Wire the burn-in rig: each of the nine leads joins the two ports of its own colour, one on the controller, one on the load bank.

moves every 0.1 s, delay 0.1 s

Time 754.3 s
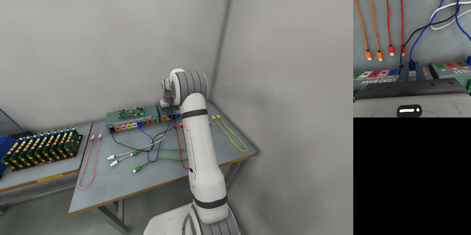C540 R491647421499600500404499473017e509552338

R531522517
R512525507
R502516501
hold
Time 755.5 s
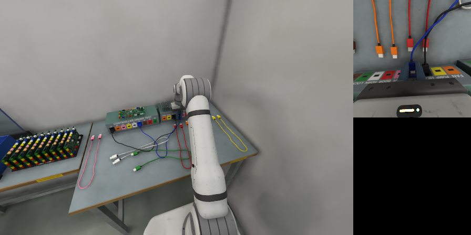C540 R504658433500600500403500474017e514561349

R496500513
hold
R499500504
R500500499
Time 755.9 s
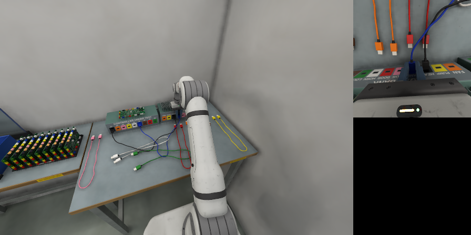C540 R504658434501600499404500474017e514563350

hold
hold
R500500499500500500510
hold
hold
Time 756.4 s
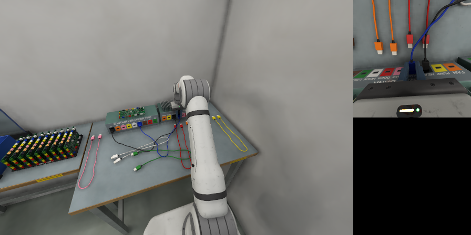C540 R504658434500600500404501474017e514562349

hold
R500497499
R502485499500501500500
R507474499500502500500
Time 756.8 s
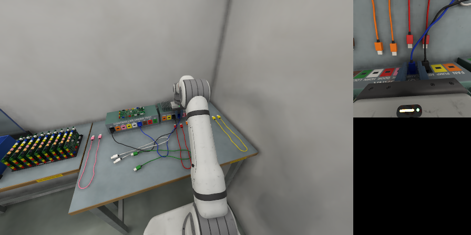C540 R504657433500600500403501474027e514561348

R527478497500506500500
R548489495500510500500
R559497493500513501500
R560498492500513500500
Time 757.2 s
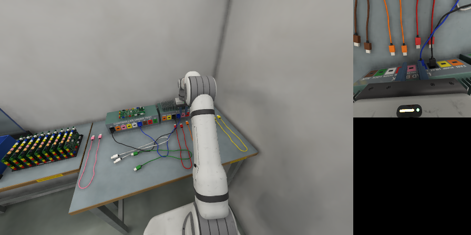C540 R518649432500600500401500484027e522556345

R561499492500513500500
R560500493500513500500
R552500493499511500500
R540500495499509500500
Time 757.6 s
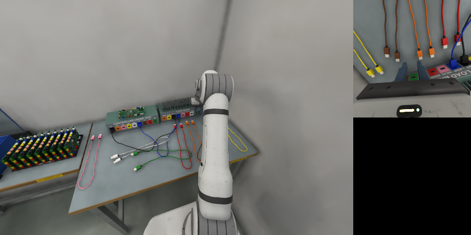C540 R541649429500600501400500502027e531555343

R522500497500505499500
R507500499
hold
R500500500500500500500
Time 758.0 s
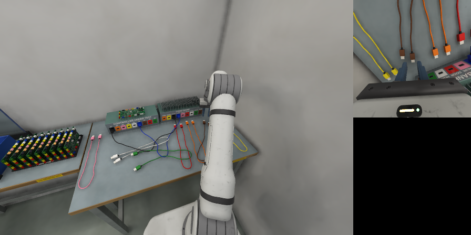C540 R552649427500600500400500510027e536555343

R500502499
R499511497500499500500
R499522496500498500500
R499531497
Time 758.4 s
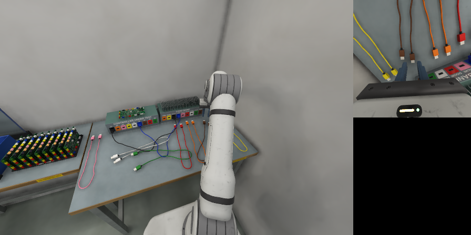C540 R551651427500600500400500509027e536555343

R500532499
R500527500
R500519500
R500510499
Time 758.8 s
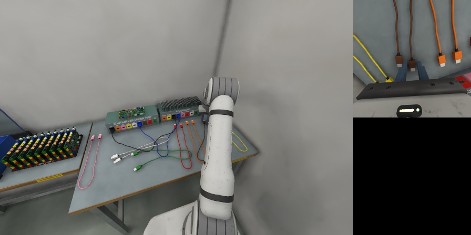C540 R551665426500600500400500508027e537560347

hold
hold
R500500500500500500473
R500500500
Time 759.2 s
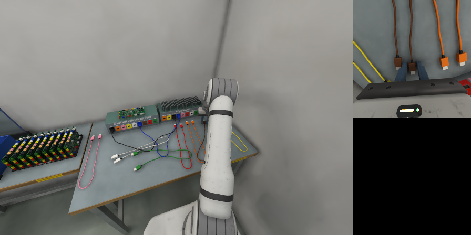C540 R551666426500600500400500508027e537561347

hold
hold
hold
hold
R500483500
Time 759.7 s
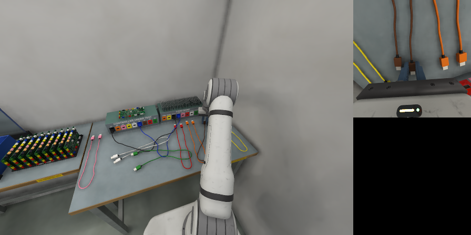C540 R551667426500600500400500508017e537561348

R497467499
R485461497500498500500
R469467495500496500500
R452481492500495500500
